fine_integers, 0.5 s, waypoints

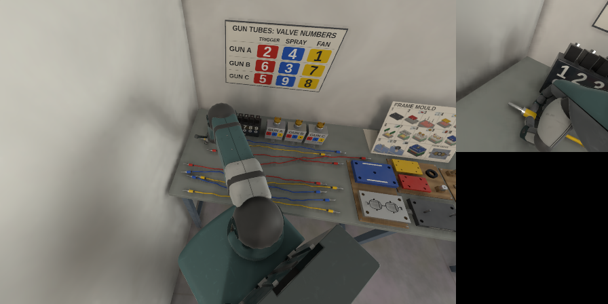R 686 -216 -4, 24 24 -94, 69 -72 0, 2, tips 18 34 106, 19 58 108, 7 43 68. Base. Head -37 55. Camera -2 130 953, 46 -34 -82, -60 -80 0
68619,-21556,-421,-27546,-11085,-4828,176,1835,3385,10581,1872,5780,10767,669,4343,6800,0,0,0,-6379,9606

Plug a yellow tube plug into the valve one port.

68762,-21543,-522,-27578,-11065,-4803,0,1781,3724,10351,1940,5342,10508,671,4447,6391,13,0,0,-6375,9603
